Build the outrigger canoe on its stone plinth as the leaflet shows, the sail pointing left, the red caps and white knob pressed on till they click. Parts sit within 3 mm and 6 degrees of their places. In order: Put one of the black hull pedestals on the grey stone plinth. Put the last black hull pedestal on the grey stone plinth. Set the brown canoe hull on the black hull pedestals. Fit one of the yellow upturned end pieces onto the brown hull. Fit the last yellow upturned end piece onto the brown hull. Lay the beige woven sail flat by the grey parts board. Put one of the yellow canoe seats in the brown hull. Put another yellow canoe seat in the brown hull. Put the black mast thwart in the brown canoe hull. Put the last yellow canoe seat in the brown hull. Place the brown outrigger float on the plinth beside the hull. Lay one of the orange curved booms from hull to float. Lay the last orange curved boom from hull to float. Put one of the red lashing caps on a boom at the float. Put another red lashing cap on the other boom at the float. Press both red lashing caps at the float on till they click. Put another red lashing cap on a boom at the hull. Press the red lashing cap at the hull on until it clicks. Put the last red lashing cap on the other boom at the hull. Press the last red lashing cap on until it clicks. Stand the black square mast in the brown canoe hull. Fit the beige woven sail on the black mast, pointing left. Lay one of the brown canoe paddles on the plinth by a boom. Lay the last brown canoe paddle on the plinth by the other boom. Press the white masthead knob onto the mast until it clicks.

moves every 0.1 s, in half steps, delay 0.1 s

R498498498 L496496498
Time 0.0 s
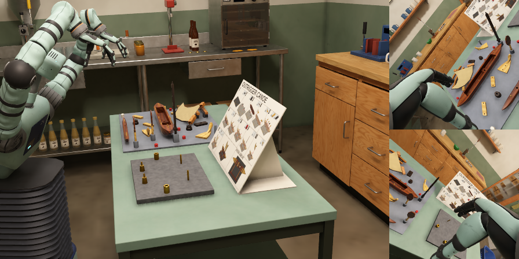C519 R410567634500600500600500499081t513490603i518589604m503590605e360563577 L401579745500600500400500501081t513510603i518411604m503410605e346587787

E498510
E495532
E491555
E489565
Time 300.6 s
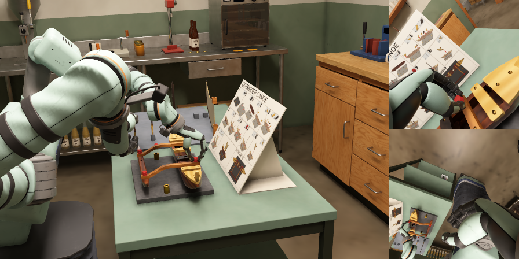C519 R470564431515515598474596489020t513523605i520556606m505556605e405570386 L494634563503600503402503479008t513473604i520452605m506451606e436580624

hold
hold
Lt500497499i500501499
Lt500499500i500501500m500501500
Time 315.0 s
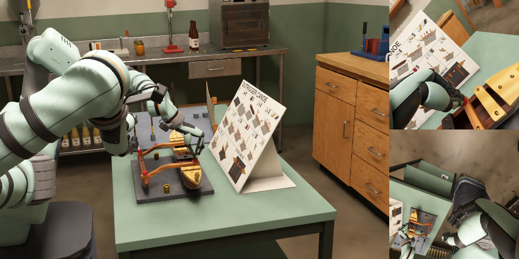C519 R470564431515515598474596489020t513523605i520556606m505556605e405570386 L494631563502600498402502479000t513466605i520461604m505462604e434580626

hold
hold
hold
L498504501
L500492500t501494497i500499500m500498500
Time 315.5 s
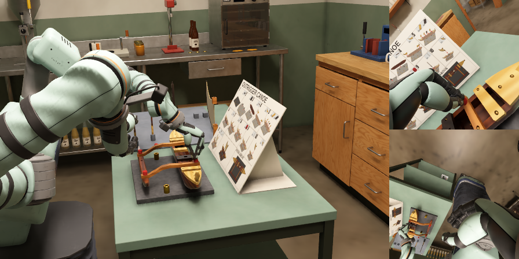C519 R470564431515515598474596489020t513523605i520556606m505556605e405570386 L494631563502600498402502479000t513466605i520462604m505463604e434581626

L500478500t500504499i501491501m501489501
L498468499t500510500i501485501m501486501
L498474501t500511501i500486501m501486501
Li500490500m499491501
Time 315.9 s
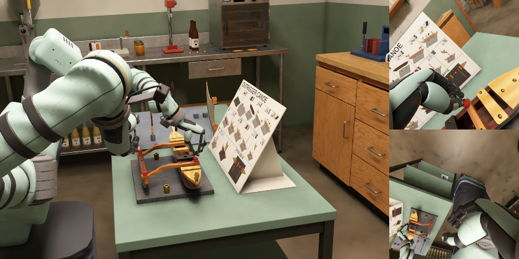C519 R470564431515515598473596489020t513523605i520556606m505556605e405570387 L495627563501600498402501479007t513471604i521452605m506451605e434578625

L498496501i499495500m499495500
Lt500501500
hold
L499502502
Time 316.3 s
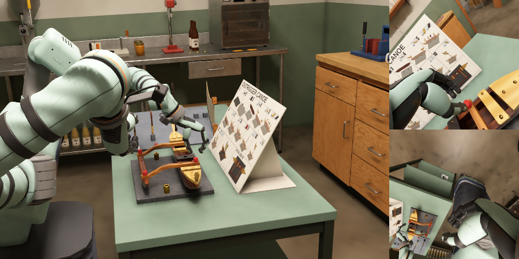C519 R470564431515515598474596489020t513523605i520556606m505556605e405570386 L495626563502600498402501479019t513477605i520445605m505445605e434578625

L499506502
L499508502
L502510501
L502508501
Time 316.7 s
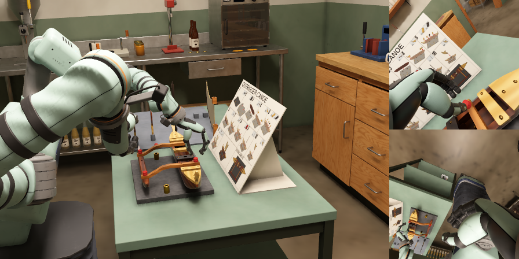C519 R470564431515515598474596489020t513523605i520556606m505556605e405570387 L495628563502600498402501479019t513477605i520444605m505444605e434579625

L499504502
hold
hold
Lt500496500i500503500m500502500
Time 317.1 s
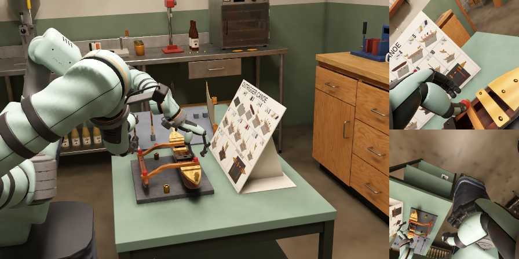C519 R470564431515515598474596489020t513523605i520556606m505556605e405570387 L495630563502600498402501479019t513477605i520444605m505444605e435580625

Lt500494500i500505500m500504500
Lt500494500i500506500m500504500
Lt500494500i500506500m500505500
Lt500495500i500506500m500505500
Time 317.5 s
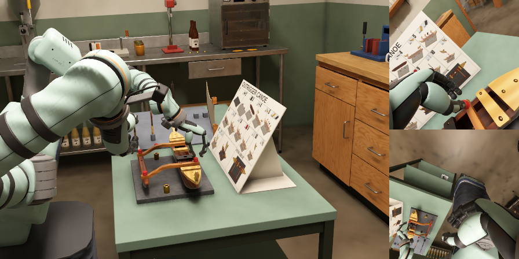C519 R470564431515515598474596489020t513523605i520556606m505556605e405570387 L495630563502600498402501479010t513471605i520450606m505448605e435580625

Lt500495500i500506500m500505500
Lt500494499i500506499m500505500
Lm500505500
L498498501t500497500i500503500m500505500
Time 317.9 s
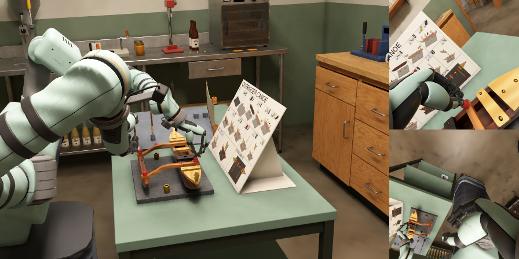C519 R470564431515515598474596489020t513523605i520556606m505556605e405570386 L495629563502600498402501479000t513465605i520456605m505454605e435580625

L498504501t500496499i499502499m500501499
L496508501t501491497i498505498m500502498
L495510503t500495498i499503499m500501499
L495512503t501492498i499505499m500503499
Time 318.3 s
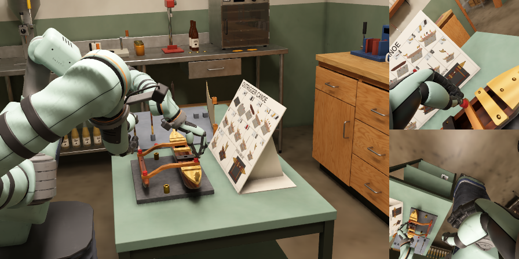C519 R470564431515515598474596489020t513523605i520556606m505556605e405570386 L495630563502600498402501479000t513462604i520457605m505456605e435580625

L496514505t501490496i498507498m499505498
L496516505
Lt500493498i498506498m500504499
Lt501492497i499507497m500505498
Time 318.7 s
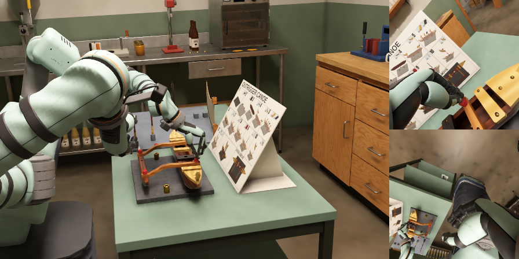C519 R469564431515515598474596489020t513523605i520556606m505556605e405570386 L495631563502600497402502480000t513460603i520457606m505456605e434581625

hold
Lt500495498i498506498m500504499
Lt500493497m500505498
hold
L495514503t500494498m499504499
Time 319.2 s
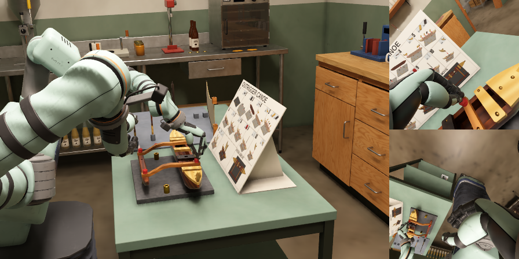C519 R470564431515515598474596489020t513523605i520556606m505556605e405570386 L495631563502600497402502480000t514460604i520456606m506456605e434581626

hold
L493514504
L493514504
L493514504
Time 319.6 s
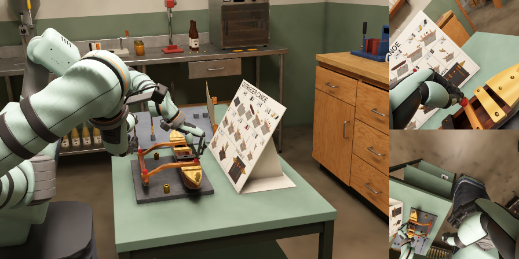C519 R470564431515515598474596489020t513523605i520556606m505556605e405570386 L494631563503600497402502479000t513460604i520457606m505456605e434581626

L493514504
L493514504
L492514506
L492514506
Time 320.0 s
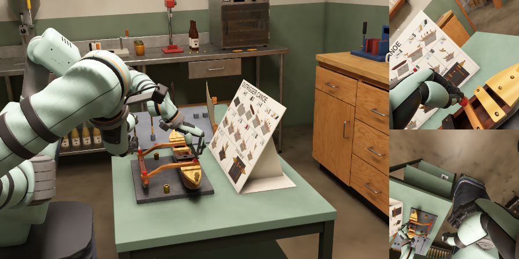C519 R470564431515515598474596489020t513523605i520556606m505556605e405570386 L494631563503600497402502479000t513460604i520457606m505456605e434580626

L491514503
hold
L493514504
hold
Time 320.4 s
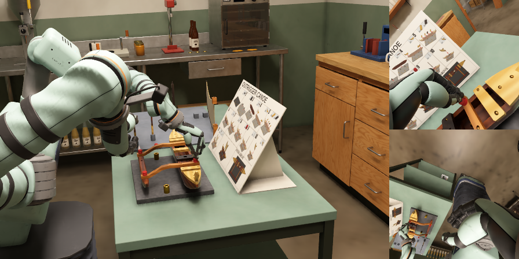C519 R470564431515515598474596489020t513523605i520556606m505556605e405570386 L494631563503600498402502479000t513459603i520457606m505456605e434580626

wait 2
L493514504
L491514503
L491514503
L491514503
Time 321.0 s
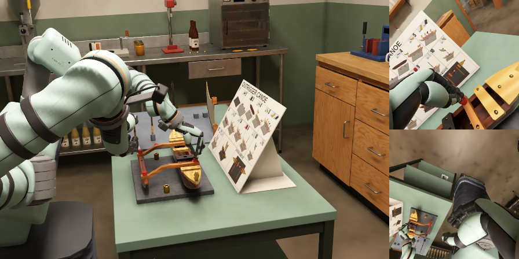C519 R470564431515515598474596489020t513523605i520556606m505556605e405570386 L493631563503600498402502479000t513459603i520457606m505456605e433580626

hold
L491514502t501493497i498508497m500505498
hold
Lt501495498i498506498m500504499
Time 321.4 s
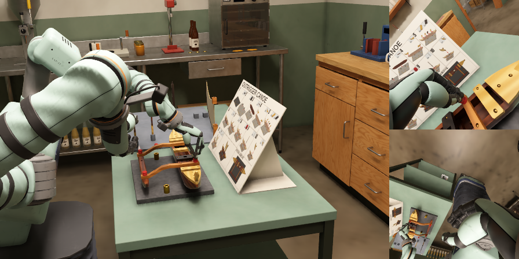C519 R470564431515515598474596489020t513523605i520556606m505556605e405570386 L493631563503600498402502479000t513459603i520456606m505456605e433580626

hold
hold
L494504500t500497499i498505498m500503499
L494496498t500506500i500497500m500497500
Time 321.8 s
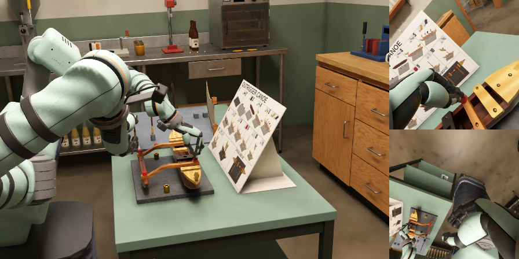C519 R470564431515515598474596489020t513523605i520556606m505556605e405570387 L493631563503600498402502479000t513459603i521456606m505456605e433580626

L502482501t500514501i501492500m500491501
L506468502t500515501i500489500m500489501
L504474501t500512501i499492499
Li499493499
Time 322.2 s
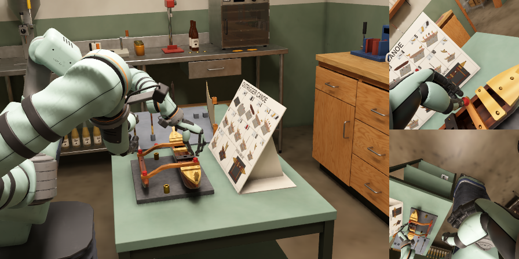C519 R470564431515515598474596489020t513523605i520556606m505556605e405570387 L493627563502600498402501479008t513470604i521451606m505449605e433578626

hold
Li500498500
hold
hold
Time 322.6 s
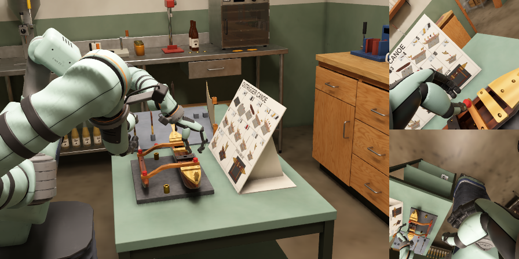C519 R470564431515515598474596489020t513523605i520556606m505556605e405570386 L494626563502600498402501479019t513476605i520444605m505445606e433578625

L492482514500494500500t500505500i500496500m500496500
L484468531500488500500
L474468559500482500500
L463474583499476502500
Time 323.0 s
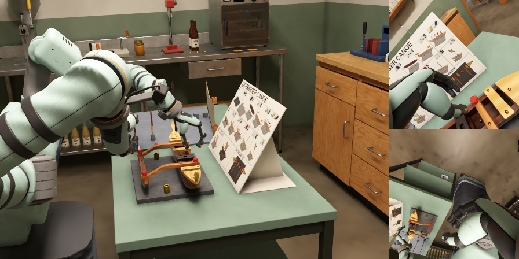C519 R470564431515515598473596489020t513523605i520556606m505556605e405570387 L491622570502600498404501471027t513481605i520441605m505441606e428574629

L457482594501474502500m500499500
L457490596501472502500
L459494596501472502500
L459496596501472502500
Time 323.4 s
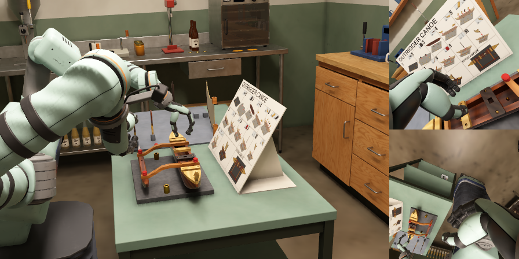C519 R470564431515515598474596489020t513523605i520556606m505556605e405570386 L481619591501600498412500452028t513481605i520440605m505440606e411573638

L457496596502472501500
L457496596502474501500
L457498596501474502500
L457500596501472502500
